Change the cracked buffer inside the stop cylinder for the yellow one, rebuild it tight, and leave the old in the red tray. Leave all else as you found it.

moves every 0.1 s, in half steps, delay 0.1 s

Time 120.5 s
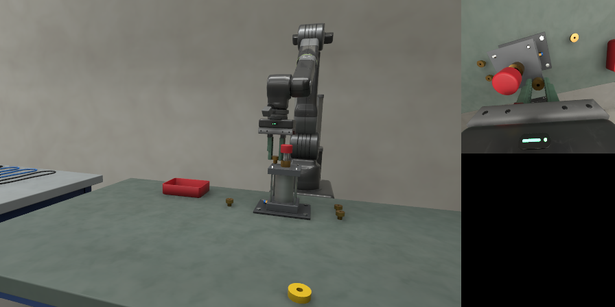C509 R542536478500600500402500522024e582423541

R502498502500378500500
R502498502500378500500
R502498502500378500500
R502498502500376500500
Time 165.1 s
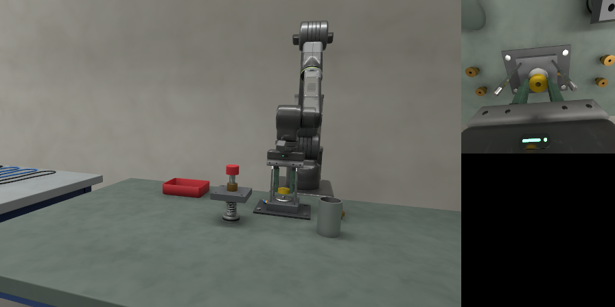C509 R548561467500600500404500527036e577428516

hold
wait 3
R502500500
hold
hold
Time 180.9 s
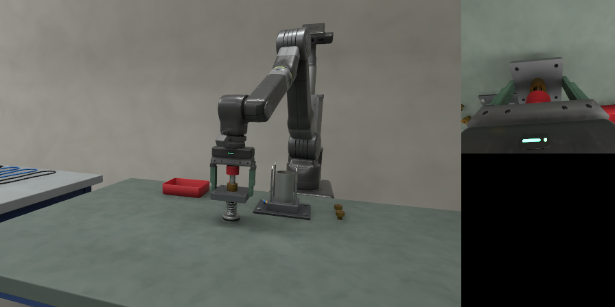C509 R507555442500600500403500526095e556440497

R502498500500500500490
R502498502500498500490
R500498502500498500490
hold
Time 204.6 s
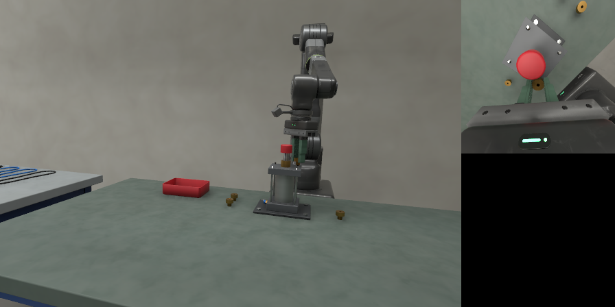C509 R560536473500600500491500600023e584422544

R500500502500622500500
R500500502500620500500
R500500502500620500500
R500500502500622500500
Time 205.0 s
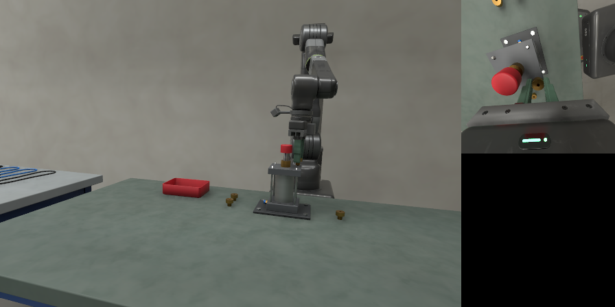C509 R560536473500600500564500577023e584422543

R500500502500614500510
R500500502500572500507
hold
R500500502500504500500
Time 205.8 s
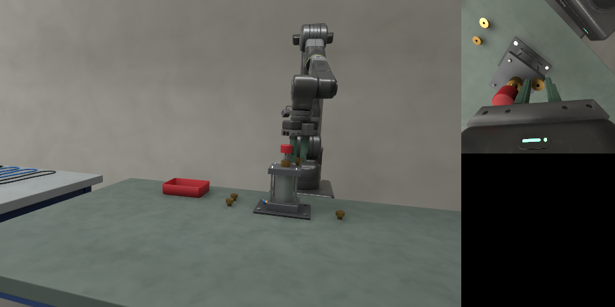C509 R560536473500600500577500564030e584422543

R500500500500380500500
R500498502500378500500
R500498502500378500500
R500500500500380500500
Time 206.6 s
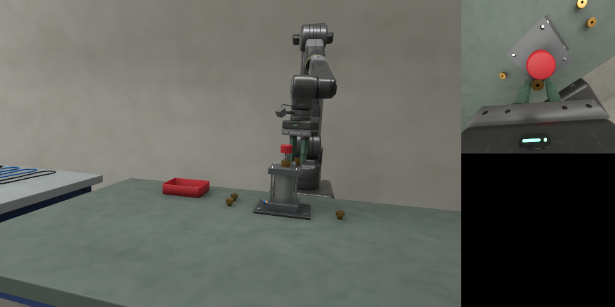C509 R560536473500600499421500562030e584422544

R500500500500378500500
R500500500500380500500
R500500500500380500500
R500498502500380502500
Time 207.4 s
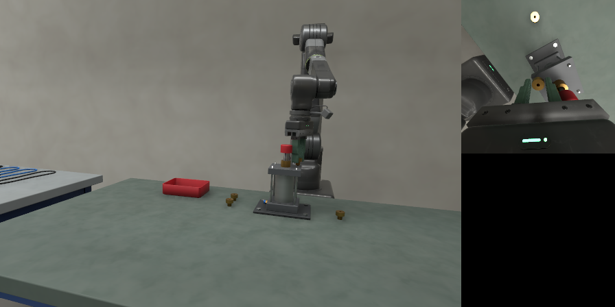C509 R559536473500600500457500410030e584422543

R500500502500378500500
R500500500500378500500
R500498500500380500500
R500498500500380500500
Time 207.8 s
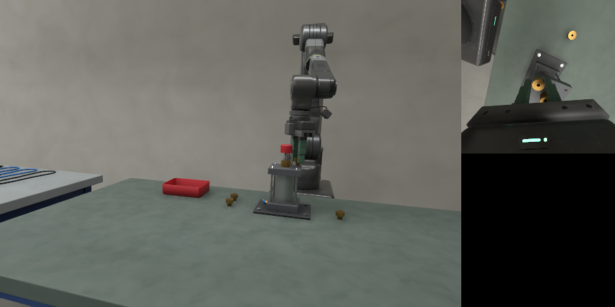C509 R560536473500600500544500410030e584422543

R500500502500388500470
R500500502500428500500
R500500500500470500500
hold
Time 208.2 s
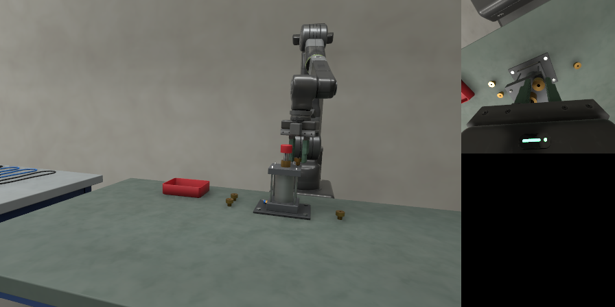C509 R560536473500600501584500446030e584422543

hold
hold
hold
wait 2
R500500502500550500500
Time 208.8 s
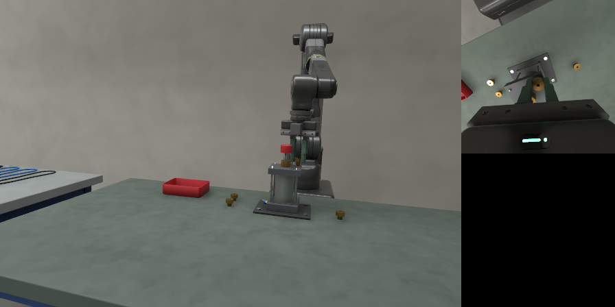C509 R560536473500600501583500444023e584422543

R500500502500600500500
R500500502500620500500
R500500502500620500500
R500500502500622500500
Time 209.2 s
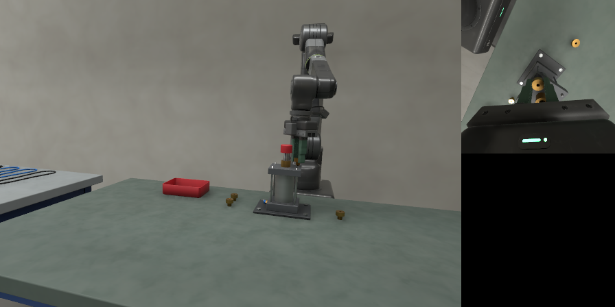C509 R560536473500600500521500402023e584422543

R500500502500622500500
R500500502500622500500
R500500502500620500500
R500500502500620500500
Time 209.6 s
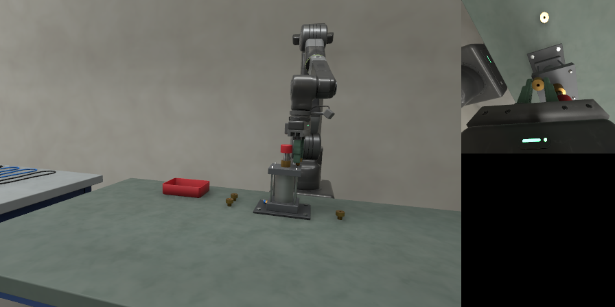C509 R560536473500600500436500423023e584422543

R500500502500622500500
R500500502500622500500
R500500502500620500500
R500500502500620500500
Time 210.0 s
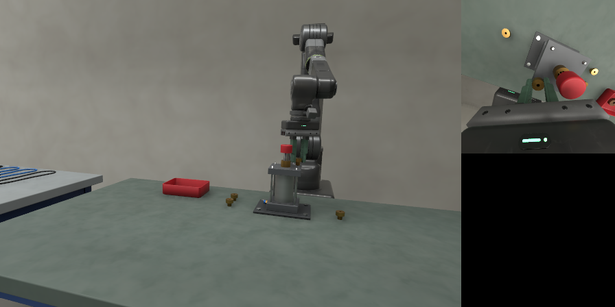C509 R560536473500600500400500502023e584422543

R500500502500622500500
R500500502500622500500
R500500502500622500500
R500500502500620500500
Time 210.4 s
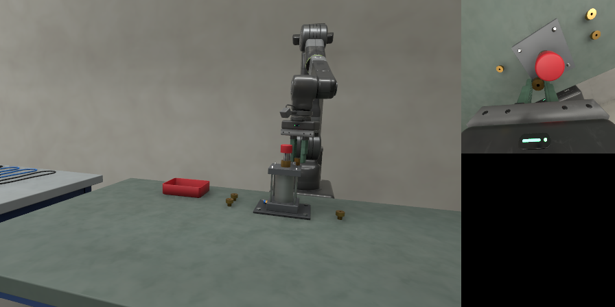C509 R560536473500600500439500580023e584422543

R500500502500620500500
R500500502500622500500
R500500502500622500500
R500500502500620500500
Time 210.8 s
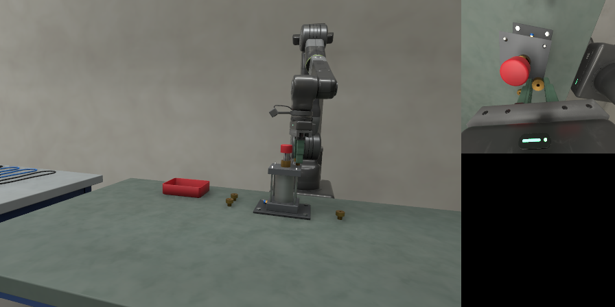C509 R560536473499600500524500597023e584422543

R500500502500620500500
R500500502500622500500
R500500502500614500510
R500500502500572500507
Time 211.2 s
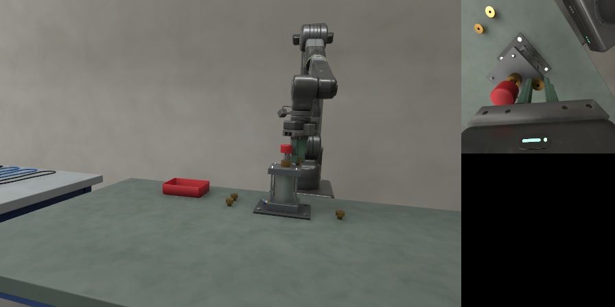C509 R560537473500600501590500544023e584422543

hold
R500500502500504500500
R500500500500492500500
R500500500500450500500
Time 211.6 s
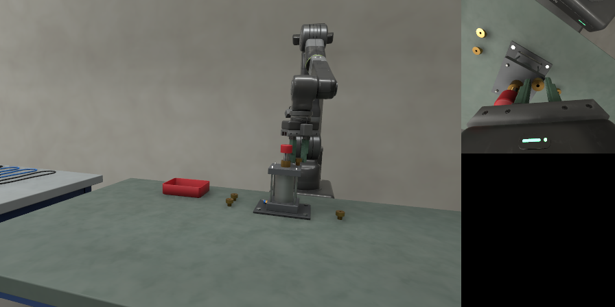C509 R560537473500600501594500535030e584422543

R498498500500404500500
R500498500500384500500
R500500500500380500500
R500500500500378500500
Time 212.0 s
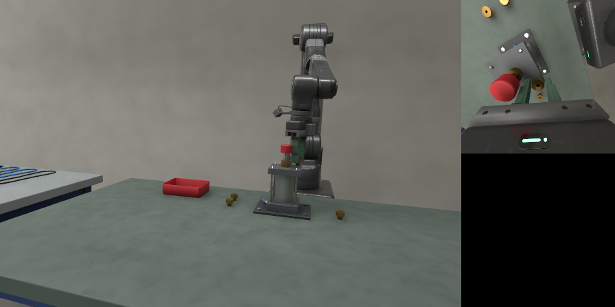C509 R560537473499600500542500591030e584422543

R500500500500378500500
R500498502500380500500
R500498502500380500500
R500500500500380500500
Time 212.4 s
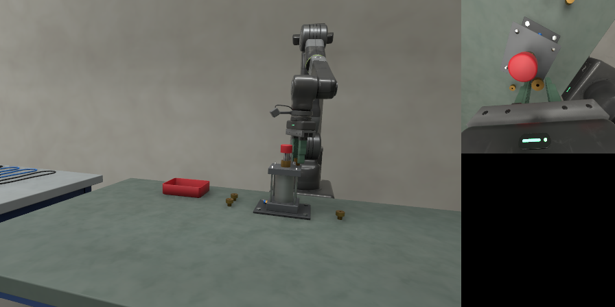C509 R560536473499600500456500590030e584422544

R500500500500380500500
R500500500500378500500
R500500500500378500500
R500500500502380500500
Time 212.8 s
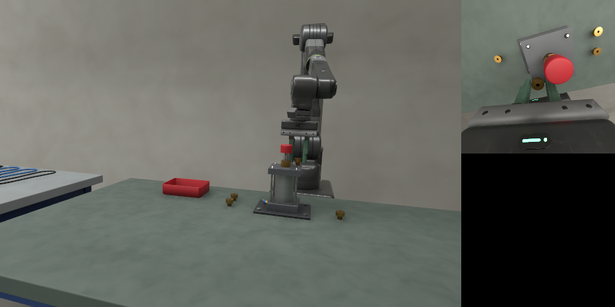C509 R560536473500600499402500521030e584422544

R500498500500380500500
R500498500500380500500
R500500502500378500500
R500500502500378502500
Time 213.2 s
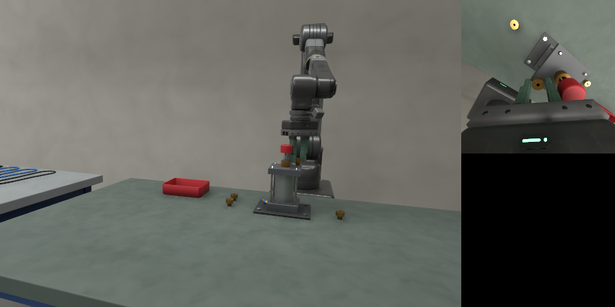C509 R560536473501600500422500437030e584422543

R500500500500380500500
R500498500500380500500
R500500500500380500500
R500500502500378500500
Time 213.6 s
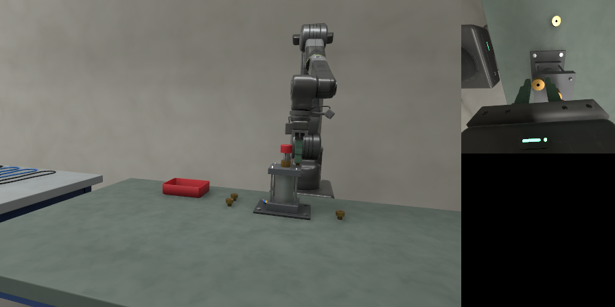C509 R560536473500600500500500400030e584422543

R500500502500378500500
R500498500500380500500
R500498500500388500470
R500500500500428500500
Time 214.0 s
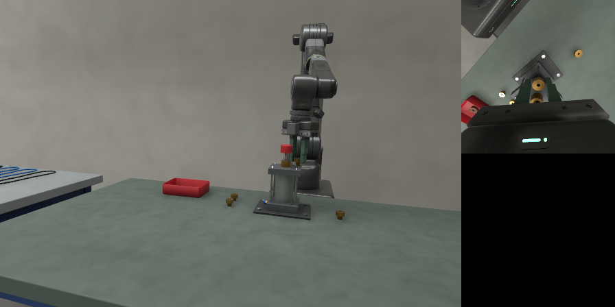C509 R560536473500600501577500436030e584422543

R500500502500470500500
hold
hold
hold
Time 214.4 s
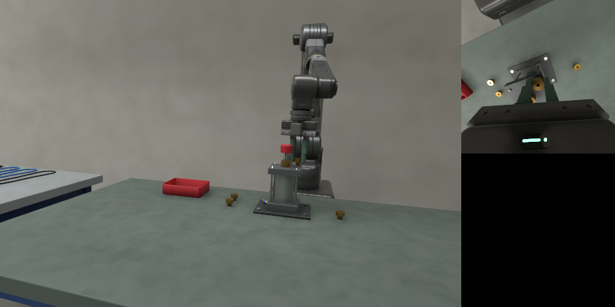C509 R560536473500600501585500447023e584422543

hold
R498500500500550500500
R498500500500600500500
R498500500500620500500
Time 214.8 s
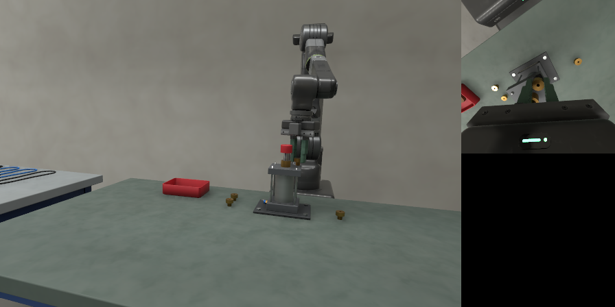C509 R560536473500600501552500415023e584422543

R498500500500622500500
R498500500500622500500
R498500500500622500500
R498500500500624500500
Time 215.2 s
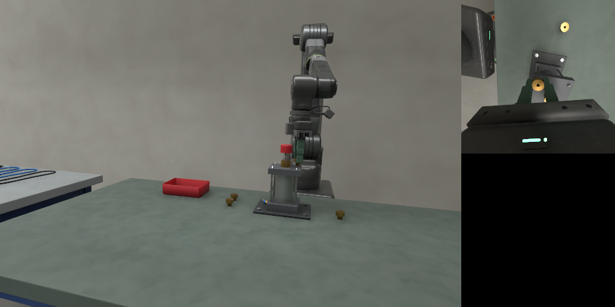C509 R560536473501600500477500403023e584422543

R498500500500624500500
R496500501500622500500
R496500501500622500500
R496500503500622500500
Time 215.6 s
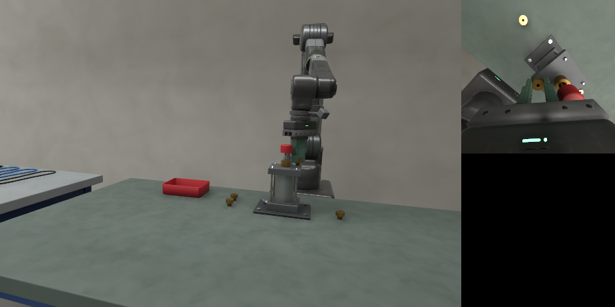C509 R560536473500600500409500458023e584422543

R496500503500622500500
R496500503500622500500
R498500502500624500500
R498500502500624500500
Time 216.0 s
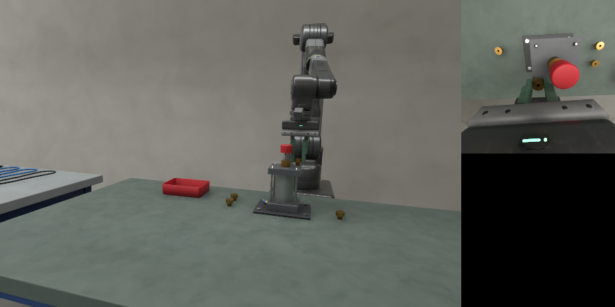C509 R560536473500600500411500545023e584422543

R498500502500622500500
R498500502500622500500
R498500502500622500500
R498500502500622500500
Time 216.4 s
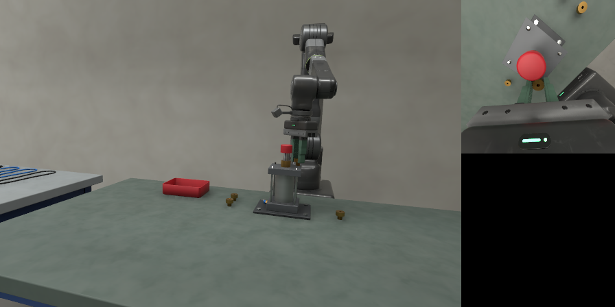C509 R559536473500600500479500598023e584422543

R498500502500622500500
R498500502500622500500
R500500502500622500500
R500500502500624500500
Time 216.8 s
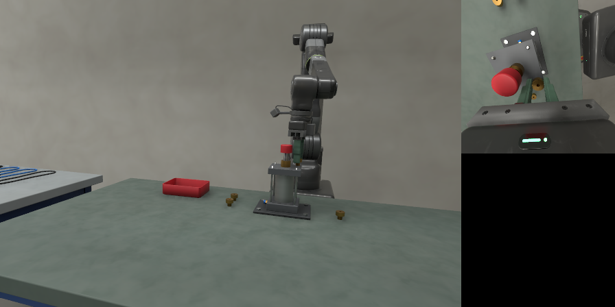C509 R559536473500600500563500577023e584422543

R500500502500614500510
R500500502500572500507
hold
hold
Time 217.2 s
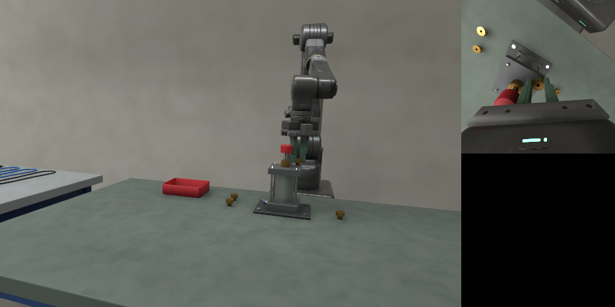C509 R560537473500600500594500533029e584422543

hold
hold
R500500500500492500500
R500500500500450500500
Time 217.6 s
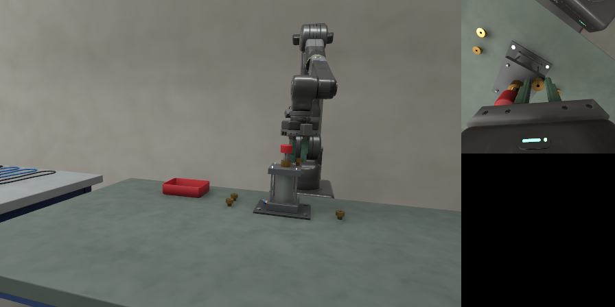C509 R560537473500600500594500535030e584422543

R500500500500406500500
R500500500500384500500
R500500500500380500500
R500498500500380500500
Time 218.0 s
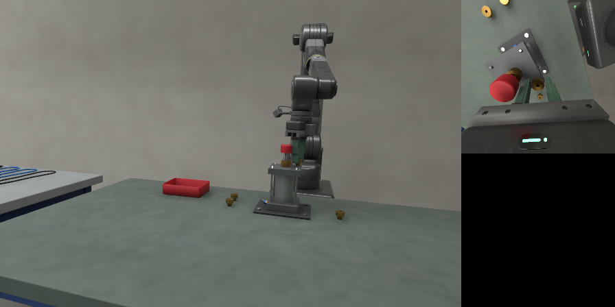C509 R560537473499600500542500591030e584422543

R500498500500380500500
R500500500500378500500
R500500500500378500500
R500500500500380500500
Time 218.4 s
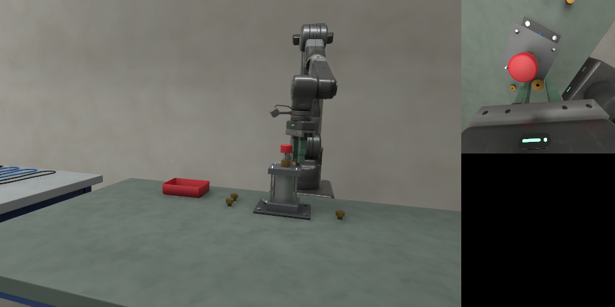C509 R560537473500600500455500589030e584422543

R500500500500380500500
R500500500500378500500
R500500500500378500500
R498500502500380500500
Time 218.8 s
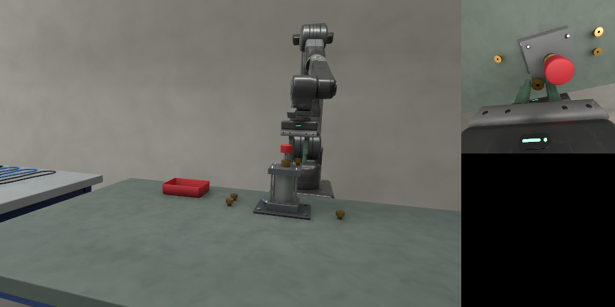C509 R560537473500600499402500521030e584422543

R498500502500380502500
R500498500500380502500
R502498500500378500500
R500500500500378500500
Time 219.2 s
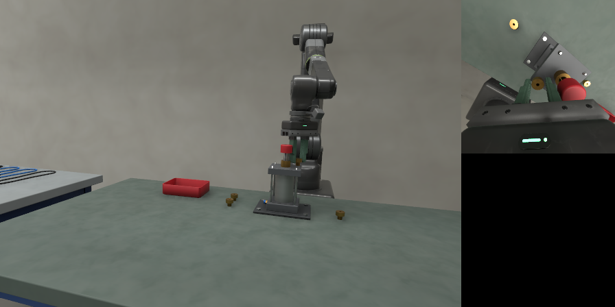C509 R560536473500600500423500437030e584422543

R500500500500380500500
R500500502500380500500
R500500502500380500500
R500500500500380500500
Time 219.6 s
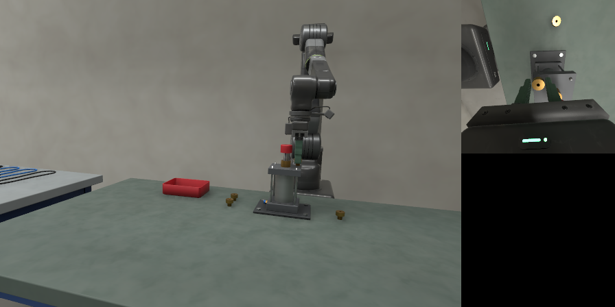C509 R560537473501600500501500400030e584422543

R500498500500378500500
R500498500500378500500
R500500500498388500470
R500500500498428500500
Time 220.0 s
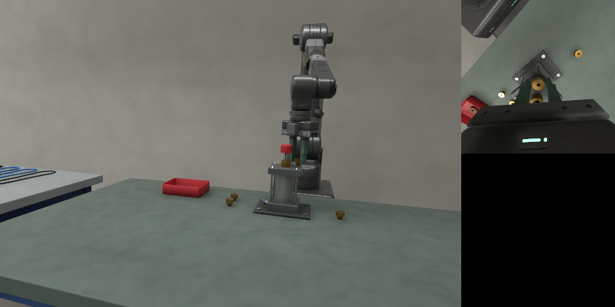C509 R559537473500600500577500436030e584422543

R500500502500470500500
hold
hold
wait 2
R498500502500546500500
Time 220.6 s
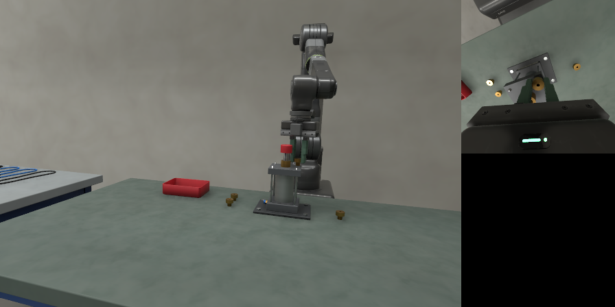C509 R560537473500600500585500447023e584422543

R498500502500592500500
R498500502500610500500
R498500502500610500500
R498500502500610500500
